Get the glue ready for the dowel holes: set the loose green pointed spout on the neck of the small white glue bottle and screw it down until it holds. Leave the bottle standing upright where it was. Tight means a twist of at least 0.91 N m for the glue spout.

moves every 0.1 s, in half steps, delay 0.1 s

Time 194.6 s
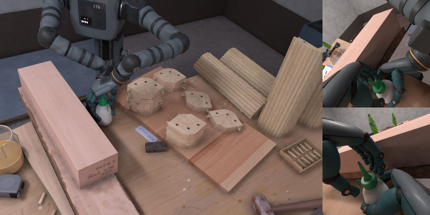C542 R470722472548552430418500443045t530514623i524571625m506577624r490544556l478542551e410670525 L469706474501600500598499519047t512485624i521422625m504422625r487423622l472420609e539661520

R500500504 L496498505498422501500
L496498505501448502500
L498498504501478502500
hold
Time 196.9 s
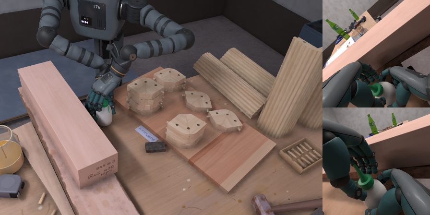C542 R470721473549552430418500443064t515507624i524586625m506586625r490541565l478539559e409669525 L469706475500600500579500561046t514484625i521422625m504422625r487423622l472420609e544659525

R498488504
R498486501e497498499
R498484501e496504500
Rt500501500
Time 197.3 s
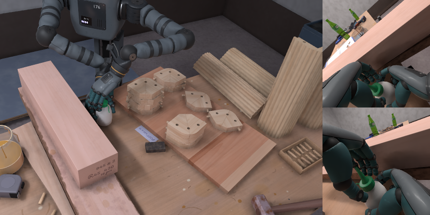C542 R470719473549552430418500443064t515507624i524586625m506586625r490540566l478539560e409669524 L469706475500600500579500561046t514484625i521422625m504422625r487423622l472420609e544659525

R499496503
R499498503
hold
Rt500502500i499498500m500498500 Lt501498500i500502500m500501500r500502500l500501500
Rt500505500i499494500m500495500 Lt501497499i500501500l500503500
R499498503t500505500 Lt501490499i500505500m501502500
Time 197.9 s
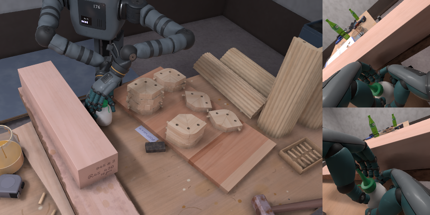C542 R470718473549552430418500443063t515508624i524585625m506585625r490540566l478539560e408669524 L469706475500600500579500561046t515484625i521423625m504423625r487423622l472420609e544659525

Rt500499500i500495500m500495500 Lt500498500i500502500m500503500
Rt500499500i500495500m501500500 Lt500494500i500504500m500502500
Lt499503500i500499500
R500500504i500495500m500501500 Li500499500
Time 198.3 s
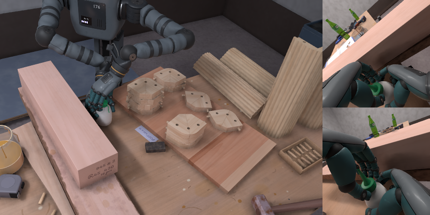C542 R470718473549552430418500443057t515508624i523579625m506582626r490540566l478539560e408669524 L469706475500600500579500561037t515478624i521426625m504425625r487425622l472423609e544659525

Rt501511500m499494499r500500499l501500499 Lt500504500
Rt502524497i499491498m499488497r500500497l501500497 Lt500502500
Rt503535493i499485497m500483496
Rt502534493i499484497r500500497l501500497
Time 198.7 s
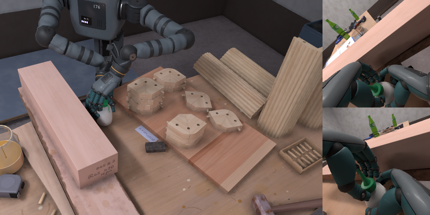C542 R470718473549552430418500443053t515510624i524577625m506580625r490540565l479539559e408669524 L469706475500600500579500561040t515481624i521426625m504425625r487425622l472423609e544659525

Rt502534493i498482497m500482496r500500497l501500497
R498498501
Rt502534492r500500497l500500498
Rr500501497l500500498
hold
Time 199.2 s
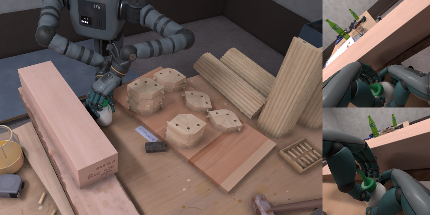C542 R470718473549552430418500443051t515511624i524576625m507580625r490540560l479539554e408669524 L469706475500600500579500561040t515481624i521425625m504425625r487425622l472423609e544659525

Rr500501498l500501498
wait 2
Rr500501499l500501499 L500500500500498500500
L502500499500494500500
L503500501500494500500
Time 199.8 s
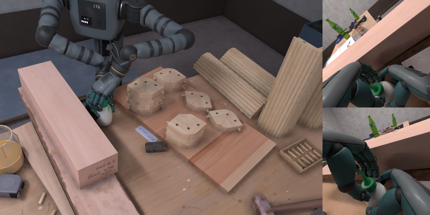C542 R470718473549552430418500443051t515512624i524576626m507580625r490541557l478541551e408669524 L469706474500600500578500562040t515481624i521425625m504425625r487425622l472423609e544659525

Rr499501499l500501500
R499504503
R499508503
R499514503 L497498502
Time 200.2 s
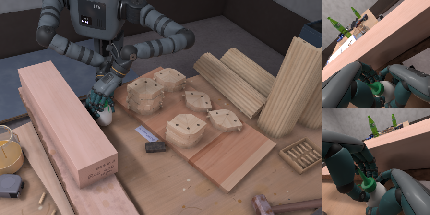C542 R470718473549551429418500443051t515512624i524576625m507580625r490542556l478542551e408669524 L469706474500600500577500564040t515481624i521425625m504425625r487425622l472423609e544659526

R498520501e510504501
R500526500e508506502
R500530500e511510503 L500500500
R501530502
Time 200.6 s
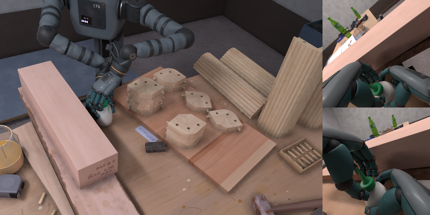C542 R470719473549550428418499443051t518512624i525576626m508579625r490542556l478542551e410669525 L469706475500600500577500564040t515481624i521425625m504425625r487425622l472423609e544659525

hold
hold
Lt500499500i500502500m500501500r500502500l500501500
Lt500495500i500505500m500505500r500506500l500504500
Li500505500
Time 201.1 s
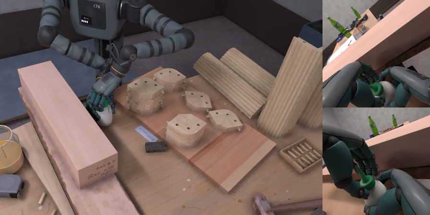C542 R471720473549550429418499443050t521513624i525576626m508579625r490542556l478542551e410669525 L469706474500600500577500564039t515480624i521427625m504426625r487426622l472423609e544659525

Lt500496500i500505500m500505500r500506500l501505500
Lt500501500i500505500m500505500r500506500l501505500
Li500505500m500505500r500506500l500505500
Li500505500m500505500r500506500l500505500
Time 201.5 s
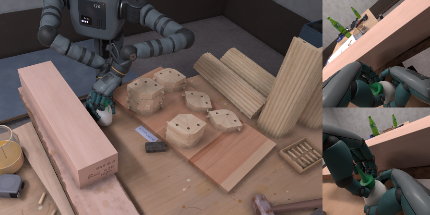C542 R471720473549550429418499443050t521513624i525576626m508579625r490542556l478542551e410669525 L469706474500600500577500564030t515478624i521433625m504433625r487434622l473430609e544659525

Li500505500m500505500r500506500l500505500
Li500505500m500499500r500506500l500506500
Lt500495499i500502499m500501499r500503500l500506500
Lt501483496i500508497m500504498
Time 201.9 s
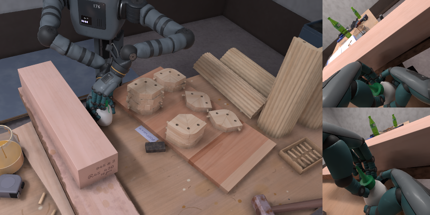C542 R471720473549550429418499443050t521513624i525576626m508579625r490542556l478542551e410669525 L469706474500600500577500564028t515479624i521437626m504435626r487441622l472437609e544659525

Lt502476494i499512496m501507498
Lt502482496i499510497m501506498
L500498500t502480495i499512496m501507498
L502498499
hold
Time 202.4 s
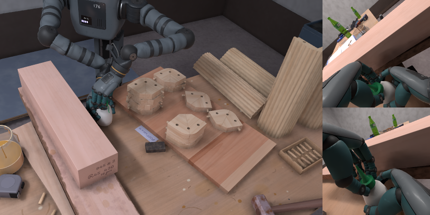C542 R471720473549550429418499443050t521513624i525576626m508579625r490542556l478542551e410669525 L469706474500600500577500564024t515475624i521437625m504435625r487441622l472440609e544659525

L502500499t502479494i499514495m500508497
Lt502475492i499515494
Lt502472490i499517493m500509496
Lt502471490m500510496
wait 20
L502500499499502498500
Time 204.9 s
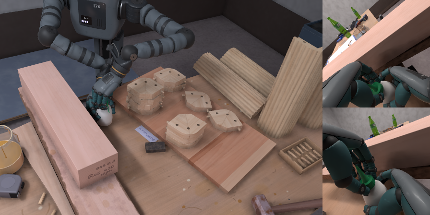C542 R471720473549550429418499443050t521513624i525576626m508579625r490542556l478542551e410669525 L469706474500600500577500564023t515474624i521437625m503436625r487441622l472440609e544659525

L502500499499526498500
L502500496499556498500
L503500494500574500500
L501500490500586500500t497473490i500519493
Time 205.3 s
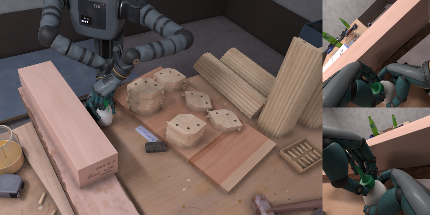C542 R471720472549550428418499443050t522512624i525576626m508579625r490542556l478542551e410669525 L470706474501600500591499540022t520473624i521436625m503437625r487441622l472440609e543659524

L499500491498580501500t493474490
L498500497498548501500t488475490i499521492m502508496
Rt495533492m498484496r500501500 Lt485476491
Lt483476491
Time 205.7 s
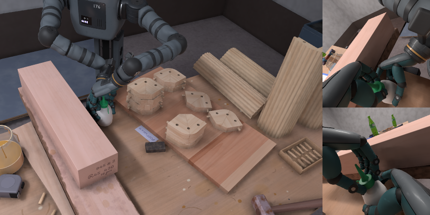C542 R471720472548550428417499444050t524513624i524576625m507579625r490542556l478542551e411669525 L470706473500600501600500497018t527471623i520435625m503439624r487441622l472440609e536662518

Lt482476491
L498500501500500500500t481476491
Lt480476490
hold
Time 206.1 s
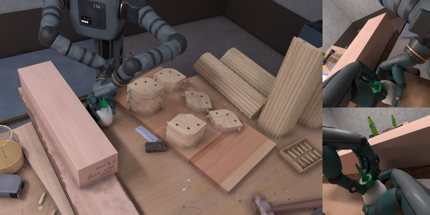C542 R471720472548550428417499444050t525513624i524576625m507579624r490543556l478542551e411669525 L470706473500600501600500498019t526471623i520435625m504438624r487441622l472440609e536662518

hold
Lt488481494i501516495m501506498
Lt494494499i501506499m500502499
Lt500501500i500499500m500499500l500499500
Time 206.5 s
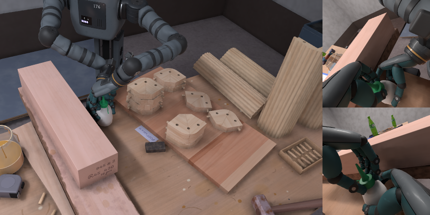C542 R471720472548550428417499444049t525513624i524576625m507579624r490543556l478542551e411670525 L470706473500600501600500499019t526471623i520435626m504438625r487441622l472440609e536662518

Lt499501500i499499500r500498500l500498500
Lt498502500i499499500m500498500r500497500l500497500
Lt497503500i499499500m500497500r500496500l500497500
Lt495506500i500495499m500492500r500493500l500493500
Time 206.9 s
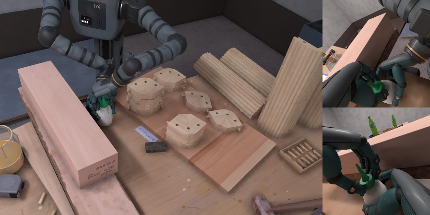C542 R471720472548550428417499444049t524513624i524576625m507579624r490543556l478542551e411669525 L470706473500600501600500498024t528473623i520432626m503436625r487439622l472437609e536662518

Lt491507501i501493499m500492500r500488500l500490500
Lt489506501i501495499r500491500l500490500
L498498504t492502501i501499500r500494500
L498498504500498500500
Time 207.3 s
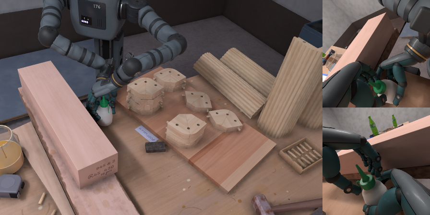C542 R471720472549550428418498443050t523513624i524576625m507579624r490543556l478542551e411669525 L470706473500600501600500497038t518481624i520426625m503428625r487428622l472426610e536662518

L499498503499480498500t499498500
R495520508 L502500503499456498500
R495522508 L501500506498440501500
R495524508 L497500506498432501500t499500500
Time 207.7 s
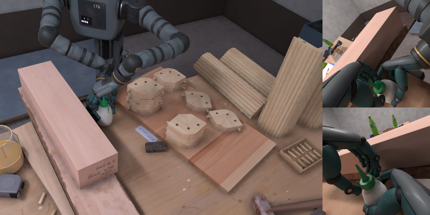C542 R471720473549550428418498443050t523513624i524576625m507579624r490543556l478542551e411669525 L470706473501600500598499520037t516479624i521427625m503428625r487427622l472425610e539661521

L496498505500436500500
L496498505501446502500
L497500502501468502500
R495522508 L497500502500488500500
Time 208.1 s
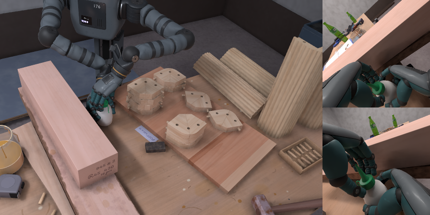C542 R471721473549550428418498443050t524513624i524576625m507579624r490543556l478542551e411670525 L470706474500600500581500559037t515479624i521427625m503428625r487427622l472425610e544660525

hold
hold
L499500503500504500500
L500500504500508500500
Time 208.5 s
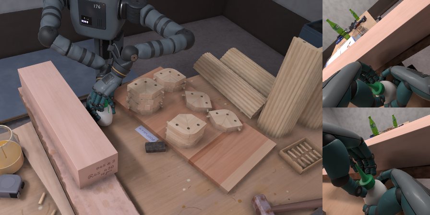C542 R471721473549550428418498443050t524513624i524576625m507579624r490543556l478542551e410670525 L470706474500600500579500561037t515479624i521427625m503428625r487427622l472425610e544660525

hold
hold
hold
Lt500496500i500504500m501504500r500506499l500504500
L498500504
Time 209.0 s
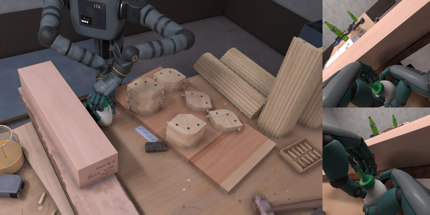C542 R471721473549550428418498443050t524513624i524576625m507579624r490543556l478542551e410670525 L470706474500600500581500558036t515479624i521427625m503428625r487427622l472425610e544660526

Lt500496500i500504500r500506500l500504500
Lt500496500i500504500m500504500r500505500l500505500
Lt500501500i500504500r500505500l500505500
Li500504500m500504500r500505500l500506500
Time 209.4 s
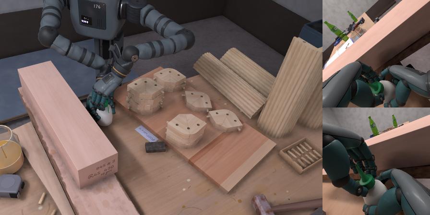C542 R471721473549550428418498443050t524513624i524576625m507579624r490543556l478542551e410670525 L470706474500600500581500559027t515475624i521433625m504433625r487435622l472431610e544660526

Lt501495499i500502500m499500500r500502500
Lt502481496i500507498m500503499
Lt503471491i500513496m500506498
Lt503469489i500516495m501508497
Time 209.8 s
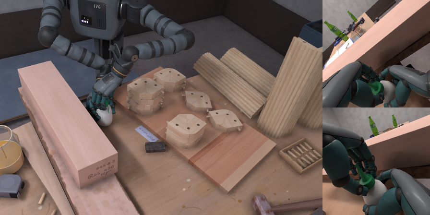C542 R471721473549550428418498443049t524513624i524576625m507579624r490543556l478542551e410670525 L470706474500600500581500559024t515474624i521434625m504434625r487438621l472436610e544660526

Lt503469489i499518494m501510497r500501500
Ll500501500
hold
Lt503470488m500511496r500501500
hold
hold
hold
hold
hold
hold
hold
hold
hold
hold
hold
hold
hold
Lt502470489
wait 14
L499500498500518500500
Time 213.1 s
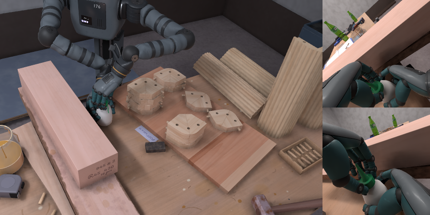C542 R470721473549550428418498443049t524513624i524576625m507579624r490543556l478542551e410670525 L470706474500600500581500558023t515472624i521434625m504434625r487440621l472437610e544660526

L501500497502548499500
L501500495500570500500t500470489
L499500494500586500500e464506466
L496500493498588501500t493471488i500520493
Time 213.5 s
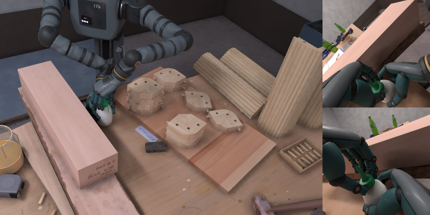C542 R470721472549550428418498443049t524513624i524576625m507579624r490543556l478542551e410670525 L470706474500600501595499531022t521472624i520433626m503436625r487440621l472437610e542661523

L495498496498558501500t489471488i500521493m501507497
L497498499498524501500t484472488
hold
Lt481474489i500522492
